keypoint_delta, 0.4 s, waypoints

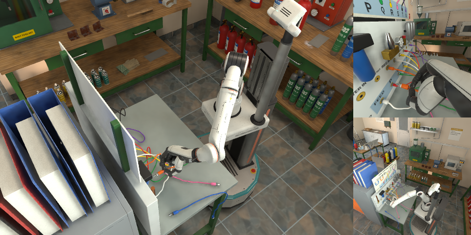R -41 1218 678, -49 81 -33, -56 0 83, 0, tips 25 56 155, 26 75 157, 9 64 89, -14 61 79, -31 59 73. Base. Camera 1409, 1 77 64, 100 -1 0

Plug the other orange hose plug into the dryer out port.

R460506476493498500490498509t502515492i503486491m500500500r500500500l501500501 B500500500
